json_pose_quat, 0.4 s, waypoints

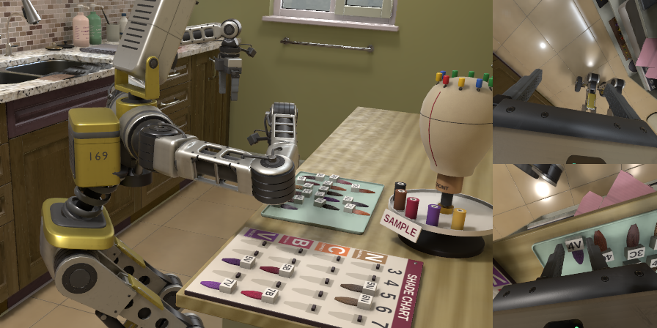R 358 -208 30, 1 0 -100, 69 72 1, 39. L 405 343 180, 0 0 -100, 0 -100 0, 110. Base. Camera -238 -1503 568, 35 89 -31, 94 -35 5
{"right": {"position": [0.358, -0.208, 0.030], "rotation": [0.002, 0.372, 0.928, 0.004], "gripper": 0.039}, "left": {"position": [0.405, 0.343, 0.180], "rotation": [0.000, -1.000, 0.000, 0.000], "gripper": 0.110}, "base": [0.000, 0.000, 0.000]}

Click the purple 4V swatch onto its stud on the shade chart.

{"right": {"position": [0.358, -0.208, 0.024], "rotation": [0.002, 0.373, 0.928, 0.003]}}
